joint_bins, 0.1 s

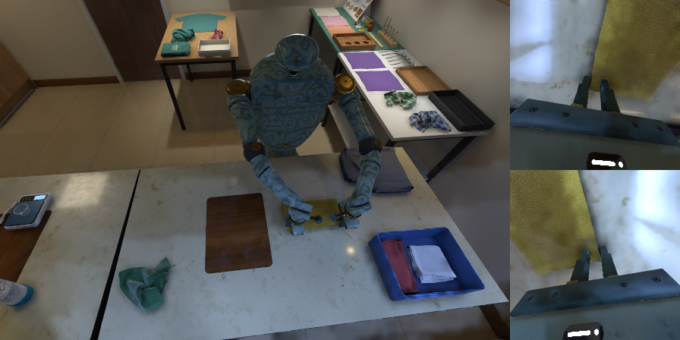R joints 89 -4 -95 33 118 -96 -25, 616 -43 15, -8 -1 -100, 100 3 -8, 21. L joints 76 19 -66 58 103 -114 -17, 605 182 17, -10 0 -99, -99 -2 10, 20. Torso joints 241. Base. Camera 1018 -240 981, -61 5 -79, 9 100 -1

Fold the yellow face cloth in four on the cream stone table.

128 128 128 128 128 128 128 32 128 129 128 130 128 128 129 33 128 128 128 128
